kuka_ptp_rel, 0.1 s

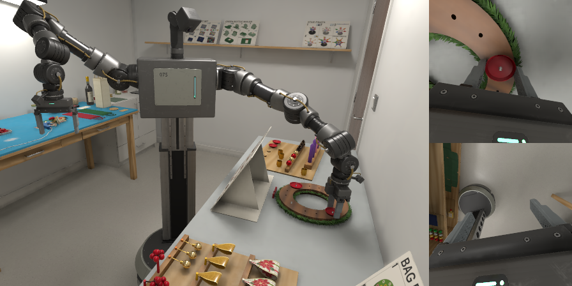R joints -13 129 5 133 -56 20 146, 344 -452 314, 0 0 -100, 0 -100 0, 110. L joints 78 37 -121 27 -62 28 -11, 582 583 42, 0 0 -100, 98 -18 0, 56. Torso joints 835. Base. Camera 1397 -43 645, -92 16 -35, 16 99 3

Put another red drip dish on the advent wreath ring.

L: PTP_REL {A1 0.00, A2 0.14, A3 0.28, A4 0.21, A5 0.08, A6 -0.28, A7 0.04}
L: GRIP(66.6)
